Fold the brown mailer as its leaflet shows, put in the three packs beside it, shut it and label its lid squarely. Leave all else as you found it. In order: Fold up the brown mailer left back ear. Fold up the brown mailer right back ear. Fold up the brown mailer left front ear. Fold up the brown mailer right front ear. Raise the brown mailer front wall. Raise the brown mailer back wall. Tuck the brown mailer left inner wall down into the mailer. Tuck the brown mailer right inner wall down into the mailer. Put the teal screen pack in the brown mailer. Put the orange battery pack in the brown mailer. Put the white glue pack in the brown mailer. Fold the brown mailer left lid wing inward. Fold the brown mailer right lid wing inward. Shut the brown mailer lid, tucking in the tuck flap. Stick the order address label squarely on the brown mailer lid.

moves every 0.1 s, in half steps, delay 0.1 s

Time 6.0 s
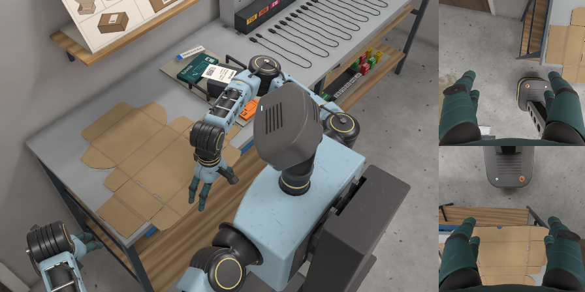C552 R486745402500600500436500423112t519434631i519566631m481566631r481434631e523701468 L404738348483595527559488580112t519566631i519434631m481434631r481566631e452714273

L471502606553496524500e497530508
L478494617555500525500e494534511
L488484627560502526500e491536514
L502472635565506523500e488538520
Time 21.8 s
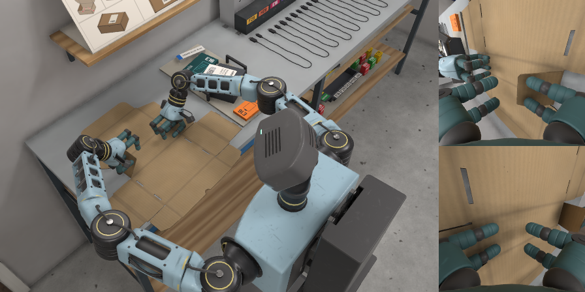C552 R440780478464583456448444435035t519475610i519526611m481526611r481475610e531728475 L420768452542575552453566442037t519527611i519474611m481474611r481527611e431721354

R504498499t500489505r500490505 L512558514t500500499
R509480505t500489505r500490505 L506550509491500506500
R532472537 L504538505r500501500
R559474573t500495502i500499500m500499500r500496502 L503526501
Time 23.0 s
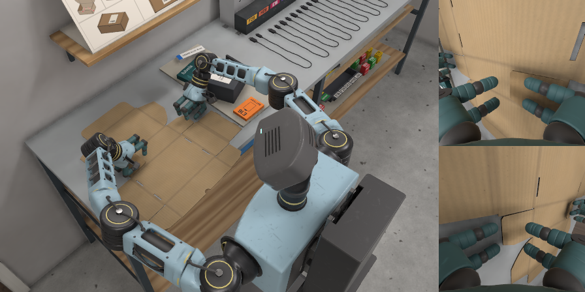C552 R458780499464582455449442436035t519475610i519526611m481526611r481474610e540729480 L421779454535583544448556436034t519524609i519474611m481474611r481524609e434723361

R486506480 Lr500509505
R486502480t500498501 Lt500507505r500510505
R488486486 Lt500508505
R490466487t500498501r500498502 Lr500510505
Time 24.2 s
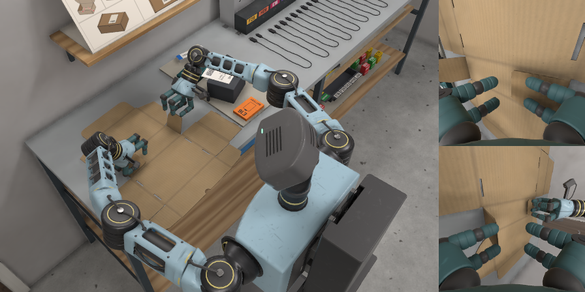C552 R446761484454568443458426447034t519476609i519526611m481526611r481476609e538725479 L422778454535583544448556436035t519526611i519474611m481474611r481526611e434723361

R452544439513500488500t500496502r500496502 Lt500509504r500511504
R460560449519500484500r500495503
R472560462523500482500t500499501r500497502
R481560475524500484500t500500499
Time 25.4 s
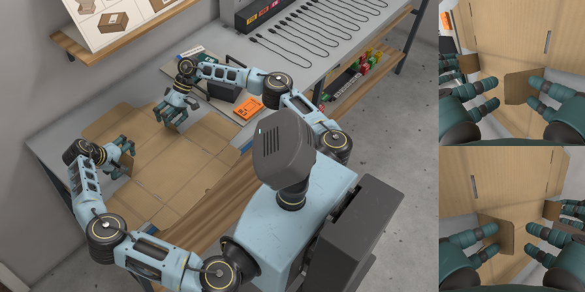C552 R444767483459575449453434441036t519474611i519526611m481526611r481473611e536726478 L414768445541576551453565441038t519530614i519475610m481475610r481530614e429720351

R507496508498500501500r500501500 Lt500487492i500515492m500515492r500481488
Lt500504501i500492504m500492504r500506502
Lr500513505
R503500497 Li500487506m500487506
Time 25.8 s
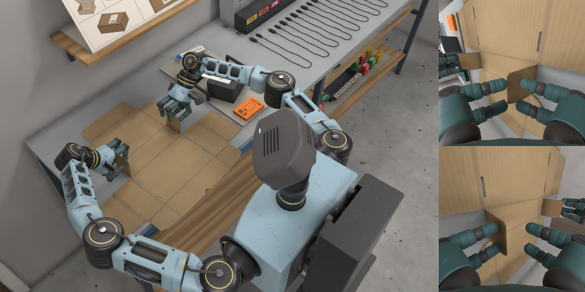C552 R446766485458574447454433442036t519474611i519526611m481526611r481474611e538726479 L412766443542574553454567442022t519521609i519483607m481483607r481517607e428720347

Lr500506502
hold
R518502486504500499500 L514502481496500501500t500502501i500497501m500497501r500502501
R548508459509500494500 L536508445491500506500r500502501
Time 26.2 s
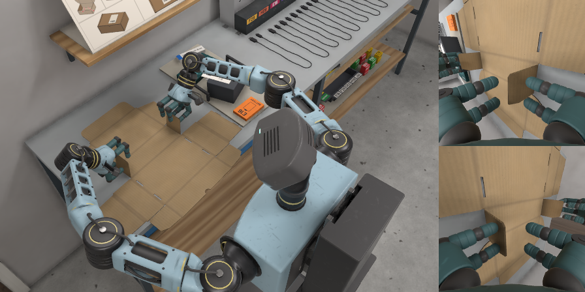C552 R447767485458574448453433442036t519474611i519526611m481526611r481474611e539726480 L413767442542574552454567442036t519527611i519474611m481474611r481526611e428719347

R580512431512500491500 L559512410488500509500
R600514411513500488500 L573512387487502512500r500501501
R601516402512500491500e606474522 L577514381488502509500
R595518398508500493500 L575518380491502506500
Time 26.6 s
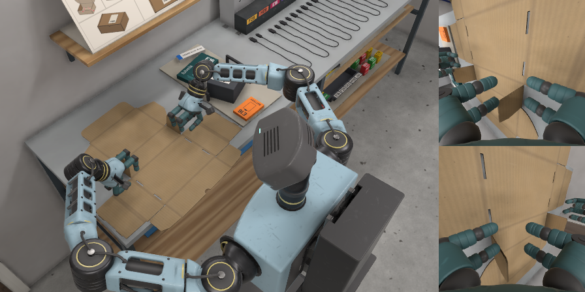C552 R459769474462580453450440438036t519474611i519526611m481526611r481474611e553724485 L422769428537580548450561438038t519527612i519473612m481473612r481527612e426716332

R587518394 L573520380494502502500t500499499i500502499m500502499r500498499
R584518391 L572520379t500496499i500506498m500506498r500494498
R580522393 L571526381t500499499i500502499m500502499r500498499
R577536400 L569540388i500499500m500499500r500501500
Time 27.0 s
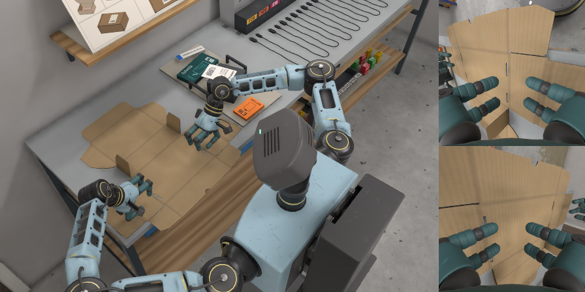C552 R473772456463582456449443436036t519474611i519526611m481526611r481474611e569721487 L434772408536582546449558437033t519525611i519476610m481476610r481525611e428715311

R561540420 L557542411r500502500e533524420
R538530450 L537530447e521510455
Le507502486
hold
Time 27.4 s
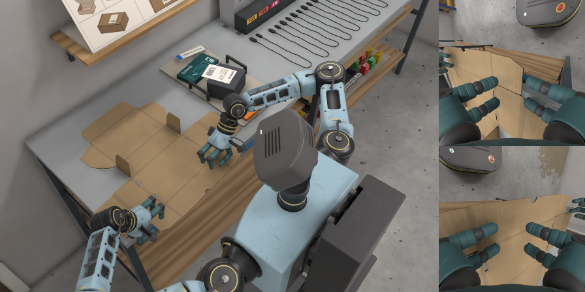C552 R483777444463582456449442436036t519474611i519526611m481526611r481474611e577723486 L443778394536581546449558437036t519526611i519474611m481474611r481526611e433719295

L502500499
hold
R502506499 L502504499
R502522499 L505514502
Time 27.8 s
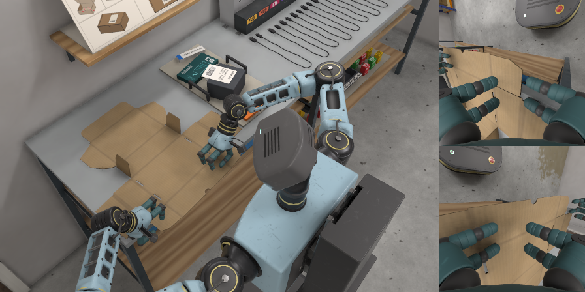C552 R483778443464582455449442436036t519474611i519526611m481526611r481474611e577723486 L443779394537582545449558437036t519526611i519474611m481474611r481526611e434719294

R502530499 L507520508498500501500
L512514514
Rt500498501r500498501 L516506517
R499512498t500496502r500496502 L516502519
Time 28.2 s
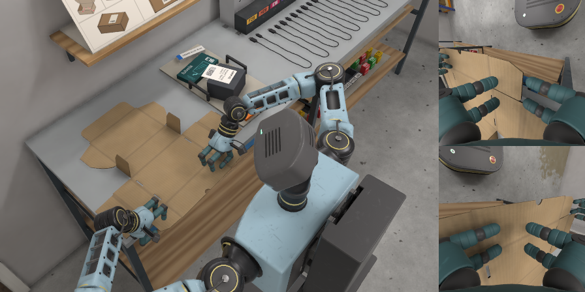C552 R483780444464582456449443436033t519477609i519526611m481526611r481477609e576724486 L444781396536582544448557436036t519526611i519474611m481474611r481524609e432719297

Rt500494503r500495503 L512494514r500503502
Rr500494503 L510476509
Rt500493504r500493504 L512456513503500497500
R499510498498498501500t500493504r500493504 L517434521510500494500r500501501
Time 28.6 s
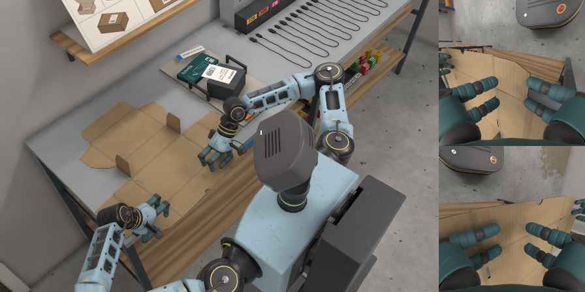C552 R483780444464583456448444436034t519476609i519526611m481526611r481477609e576724486 L445778397536582544449557436037t519527611i519474611m481474611r481527611e432718298

Rt500492504r500492504 L525424531518500486500
Rr500492504 L537426543524500480500
Rt500493504r500492505 L545438553526500479500
Rt500492505 L551456564524500480500
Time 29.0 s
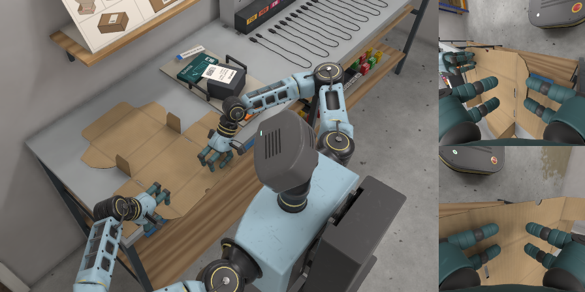C552 R483780444465583456448444435035t519475609i519526611m481526611r481475609e576723486 L450764402543573553454568443035t519526610i519474611m481474611r481525610e432717298

L555478568
Rr500492505 L556502570505500496500r500504503e478478565
R502514499496500501500t500492504 L552528565493500505500t500503502
Rr500491505 L546548557484500513500r500507504
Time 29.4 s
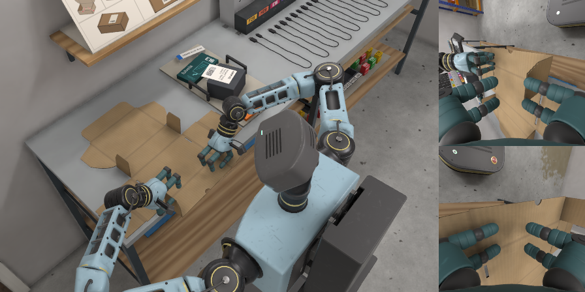C552 R483780444465583456448444435035t519475610i519526611m481526611r481475610e575723486 L459763414545569556456572446034t519525610i519474611m481474611r481524610e429714308

Rt500491504 L536558546479500517500
Rr500490505 L525560531477500518500
R502506499 L516560519481500516500
R504488499t500490504 L511556511r500502500
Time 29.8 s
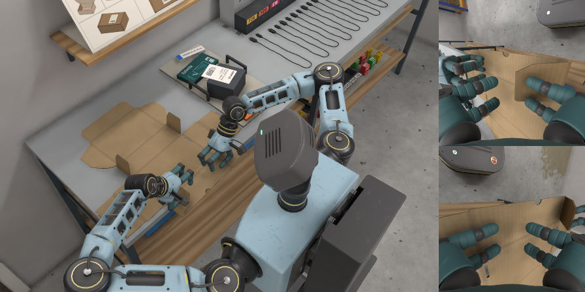C552 R483780444465583456448444436035t519475610i519526611m481526611r481475610e576723486 L463772419539579548450561438037t519527611i519474611m481474611r481528612e427709320

R519474514r500489505 L507544506r500501500
R545472547 L503532503
R571476579t500498500r500496501 L504520499r500502500
R583488600t500503497r500503497 L504516500t500501501
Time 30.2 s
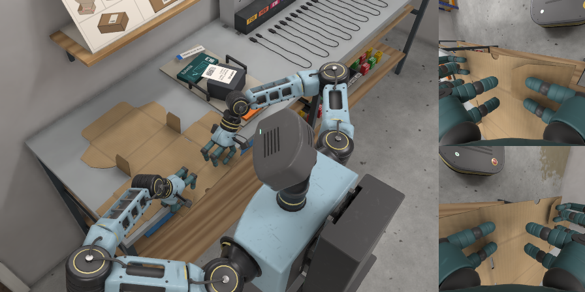C552 R489776450464582456448443436041t519469614i519526611m481526611r481468615e584723485 L464779420536582545448557436034t519525609i519474611m481474611r481524609e427709325

R578502598t500504497r500505496 Lr500505503
R564516580 L504510500499500498500t500503502r500506504
R542526552t500501499r500502498 L504510500t500504503r500507505
R521532526 Lr500508505
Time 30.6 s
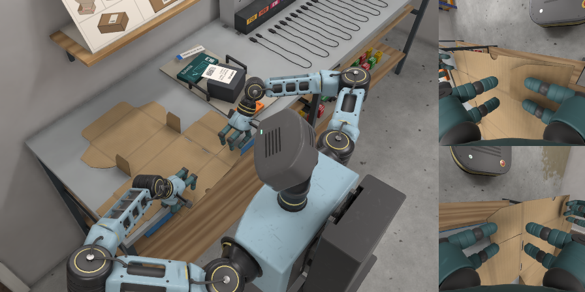C552 R500777463464582455449442436037t519473611i519526611m481526611r481473612e595725482 L464779420535582544448557436034t519524609i519474611m481474611r481523608e427709326

R503528503 Lt500505503r500509506
R491518488
R486508480 Lt500506504r500510507
R485504478 Lt500506504r500510507
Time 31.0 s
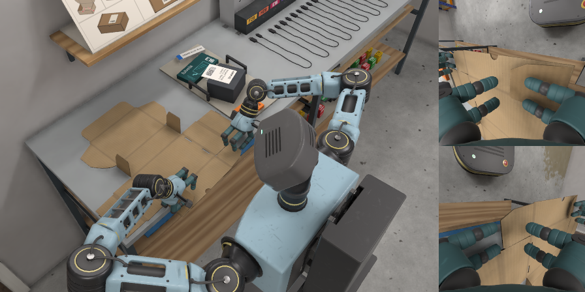C552 R500781464464582455449443436037t519473611i519526611m481526611r481476609e595725482 L464779420535583544448556436034t519524609i519474611m481474611r481524608e427709326

R487494484 Lt500506504r500511507
R491476488r500497503 Lt500507504r500511507
R488454486497500503500 Lr500512507
R482434477490500508500t500501499
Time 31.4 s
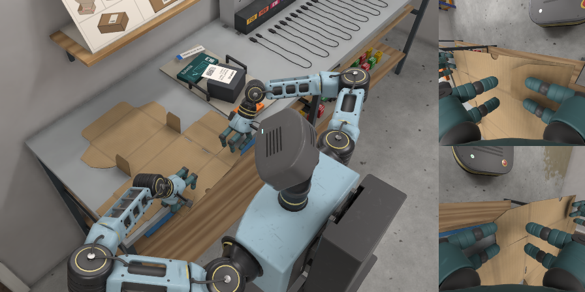C552 R499777463464582456448443436038t519472612i519526611m481526611r481473611e595725482 L464778420535583544448556436035t518525610i519474611m481474611r481525610e427708326

R473426465484500513500e497486499
R464426454475498519500e492488501 Lt501507504r500512506
R456438444472498522500t500501499
R449454436475498519500 Lt501508504
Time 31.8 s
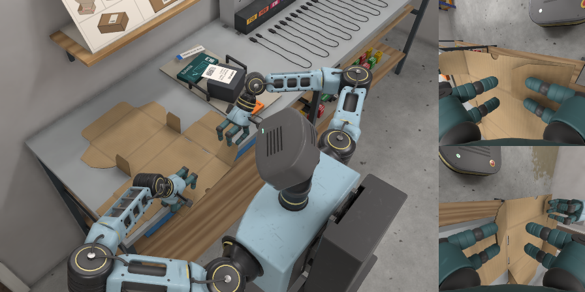C552 R496766458458575449453434442036t519474610i519526611m481526611r481474610e595723482 L464778420535583544448556436035t518525610i519474611m481474611r481526610e427708326

R445476434483500511500 Lr500512506
R445500434494500502500
R451522438507500495500t500499501 Lt501509504r500513506
R458542444516500487500r500499500
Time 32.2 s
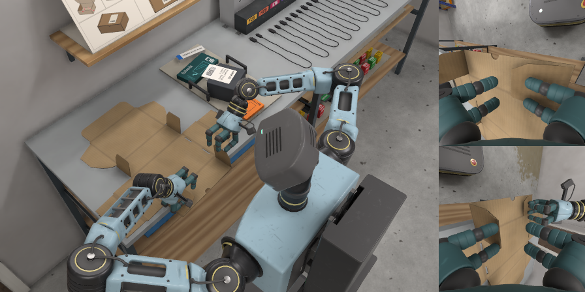C552 R486762447455568443457427447036t519474610i519526611m481526611r481473612e588723484 L464778420534583544448556436035t518525610i519474611m481474611r481525611e427708326

R467554455523500482500 Lt500509504
R477560470525500481500 Lt499509503r500514506
R484560483522500485500e446488504
R492554490 Lt499510503
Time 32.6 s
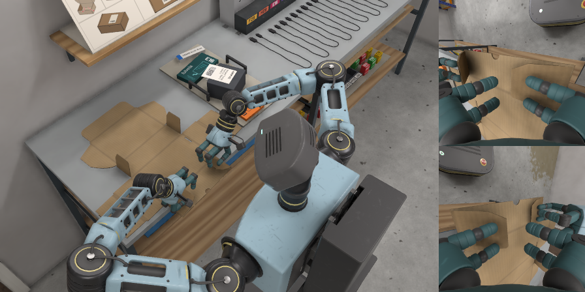C552 R481773440463580453450440437037t519474611i519526611m481526611r481473611e574721486 L464778420534583544448556436036t520526611i519474611m481474611r481525610e427708326

R495542493r500499500 Lr500515506
R499526496
R499510498r500499500
Rr500498501 Lr500516506
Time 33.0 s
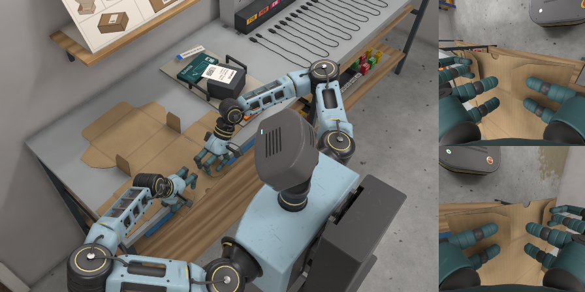C552 R480778439464582455449443436036t519474610i519526611m481526611r481475609e572721487 L464778420535583544448556436036t518526611i519474611m481474611r481525611e427708326

Rr500498502
Rr500497502
R507490506496500501500 L497500493504500494500t500511504i500499501m500499501r500518506
R520460524490500506500r500497503 L485464478509500490500t500511505
R538436545485500510500t500499501r500497503 L468436457514500486500r500518506
R554430565484500513500 L452428435517500484500t500506502r500510503
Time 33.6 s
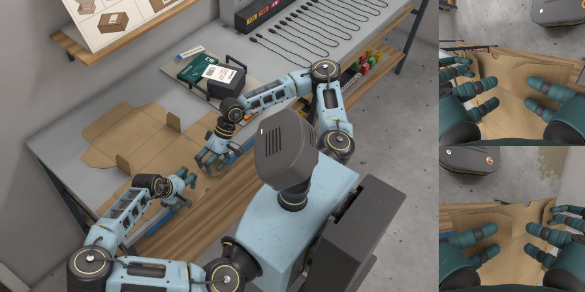C552 R482775442463580453450440438037t519474611i519526611m481526611r481473611e578721486 L462775419537581546449559437042t519531615i519473611m481473611r481532616e427710319

R565446571479506506500 L438442447507500495500t500495497i500504498m500504498r500493496
R568468572467522492500r500501499 L422468499482500514500t500489494i500510496m500510496r500483491
R563486565454536475500 L421490560459500532500t500496497i500499500m500499500r500495496e496438624
R555496556445542466500 L438506609445500541500t500500499i500496502m500496502r500500498
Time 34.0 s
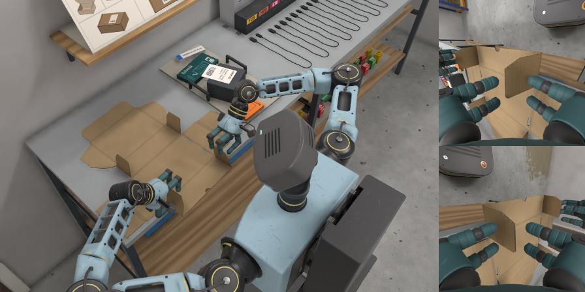C552 R491766451458573446449432447037t519473611i519526611m481526611r481472612e590723483 L453767412538579548451561438034t519527613i519477610m481477610r481528614e429711310

R542500541443544465500t500489510i500513512m500513512r500488511 L469518633442500545500t500501499i500495501m500495501r500502499
R528502521445546464500t500485518i500515518m500515518r500486518 L501526642447500545500t500500499i500498500m500498500
R513504506445546466500r500488515 L524542635454500542500
R502508495445546464500i500507508m500507508r500493508 L530568617462500535500
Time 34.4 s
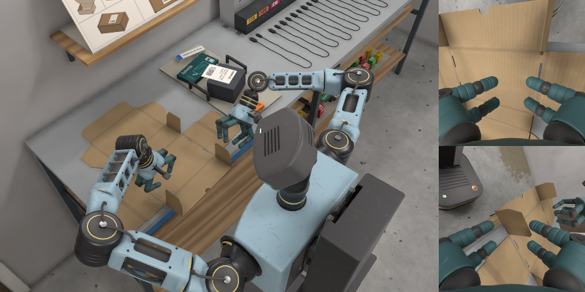C552 R499766460455561434424435491062t519461625i519538624m481538624r481462624e598725480 L445771435514598515439520424036t519526611i519474611m481474611r481526611e436701356

R496510489445546464500t500498502 L529580588474500526500
R491510484445546464500 L518574551
R488510481445546466500 L511550522
R487510477445544466500 L503526503
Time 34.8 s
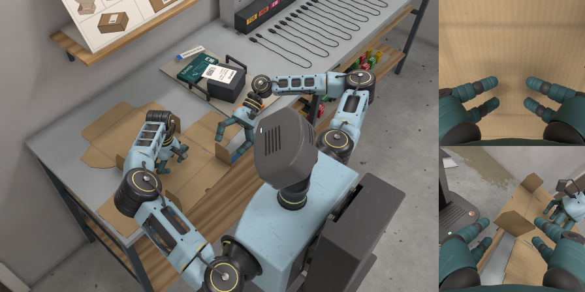C552 R498767458448548429416457533069t519457629i519543629m481543629r481457629e600726480 L449783449501600499437500422036t519526611i519474611m481474611r481526611e447708375

R483510474451540470500
R477508470462530476500
R477504470477520486500 Lm500499501r500501501
R483502479489510494500 Li500499501
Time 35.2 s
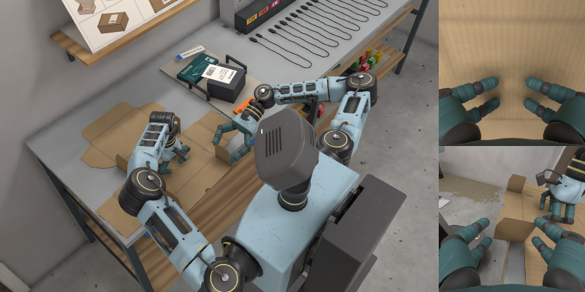C552 R495768454440539430420482558070t519457629i519543629m481543629r481457629e600727479 L449784449500600500437500422035t519526610i519474610m481474610r481526610e447708375

Lt500501501
hold
hold
hold
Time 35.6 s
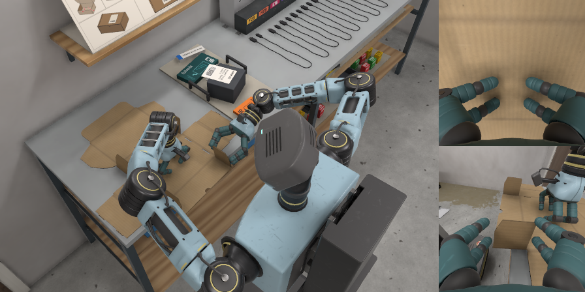C552 R493769452438537431423487562070t519457629i519544629m481543629r481457629e600728480 L449783449500600500437500422035t519526610i519474610m481474610r481526610e447708375

Li500498502m500498502r500502502
hold
R497502499 Lt500502502
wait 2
Ri500499501
Lm500497502
Li500497502r500502502
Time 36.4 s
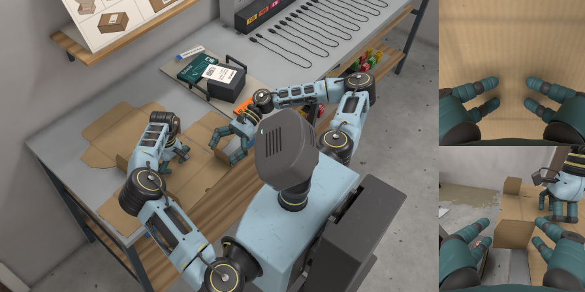C552 R493769452438537431423487562070t519457629i519544630m481543629r481457629e599728480 L449783449500600500437500422035t519526610i519474610m481474610r481526610e447708375

Ri500498500
R494500496 Lt500502502
R486500486
R477492486
R471476499498500501500e477488512 Lm500496502
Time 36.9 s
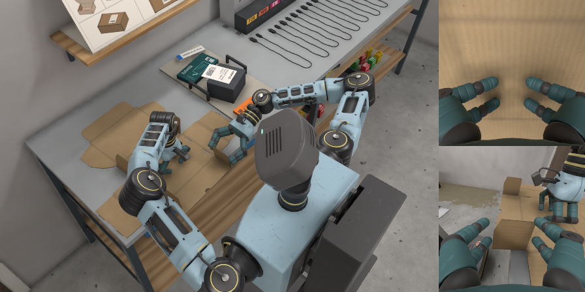C552 R492769451438537431423487562069t519457629i519543630m481543629r481457629e598728480 L449783449500600500437500422035t518526610i519474610m481474610r481526610e447708375

R465458516494500502500i500500499e471484514
R460448529490500506500i500501500e464484517 Li500496503m500496503r500503503
R451450535487498510500i500501500
R444456542486498512500r500505500
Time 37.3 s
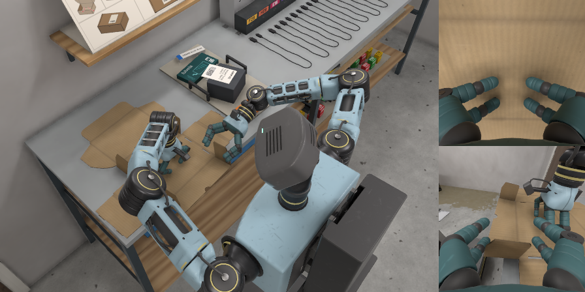C552 R486762453438533429423488562069t519457629i519542629m481543629r481452629e592725483 L449783449499600500437500422035t518526611i519474610m481474611r481526611e447708375

R437468547484498515500r500508500 Lr500503502
R433482548484498515500r500511501 Lt500503502m500496502
R431498549486498514500r500513501 Li500496502
R434516546r500514501
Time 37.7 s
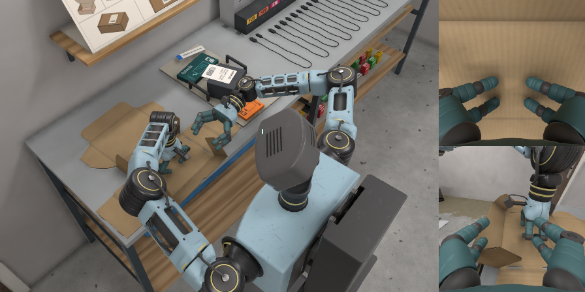C552 R477756460437523425422489562069t519457629i519543629m481543629r481449628e584726485 L449783449500600500437500422036t518526611i519474611m481474611r481526611e447708375

R444524538497500508500r500514501 L505498496
R465524520 L510462492
L519422484i500496502
Rr500498500 L533390470t500498499i500502499m500502499r500498499
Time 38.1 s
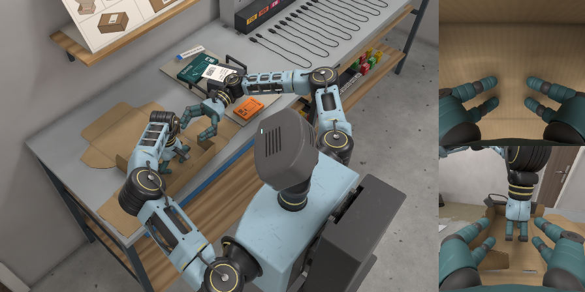C552 R467758467438517424422489562069t519457629i519543629m481543629r481466629e572729487 L449781449500600500437500422040t518528612i519472612m481472613r481528612e447705374

Rr500495500 L549390457t500493497i500509496m500509496r500491496
Rr500493500 L563416447t500498499i500503499m500503499r500497499
Rr500491500 L568448443t500495497i500509496m500509496r500491496
Rr500490500 L568478445t500502500i500497500m500497500r500503500
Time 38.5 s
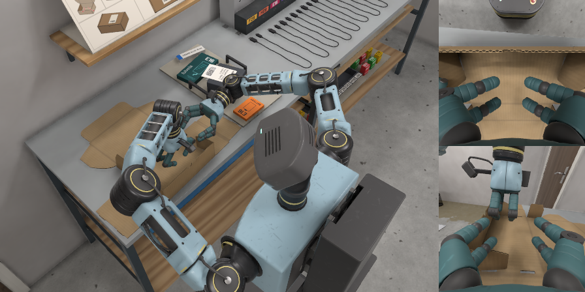C552 R467758467437517424422488562069t519457629i519543629m481543629r481465629e573729487 L458764442499600501437500422031t518524611i519477611m481477611r481523610e446694366

Rr500490500 L557506454
Rr500489500 L536540471
Rr500489500 L516572485r500503501
Rr500489500 L501598497t500501500
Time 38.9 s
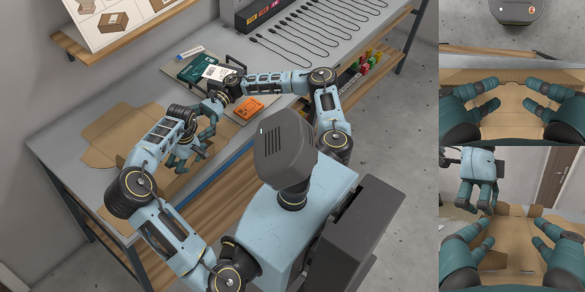C552 R467758467437517424422488562069t519457629i519543629m481543629r481462629e572729487 L466765435500600501437500422034t518526610i519475610m481475610r481525610e446691363

Rr500489500 L496600501
Rr500489499 L494586502
R502498499500500500500r500489499 L494560502
R499478509496500495500 L496532500
